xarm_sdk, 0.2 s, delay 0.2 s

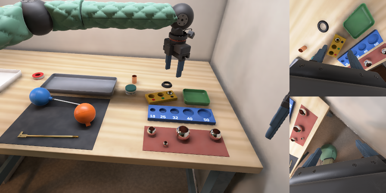R 703 -452 1106, 0 0 -100, 0 -100 0, 110. L 954 -12 995, 0 0 -100, -32 -95 0, 65. Camera 369 -365 1346, 61 53 -59, 67 -74 4
right.set_servo_cartesian([703.3, -451.8, 1106.1, -179.9, 0.1, 0.0])
right.set_gripper_position(850)
left.set_servo_cartesian([953.5, -11.9, 994.7, 179.9, -0.1, -18.4])
left.set_gripper_position(505)

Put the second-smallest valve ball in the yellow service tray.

right.set_servo_cartesian([704.0, -451.7, 1106.0, -179.9, 0.2, 0.0])
left.set_servo_cartesian([954.2, -11.2, 998.5, 180.0, -0.1, -18.4])
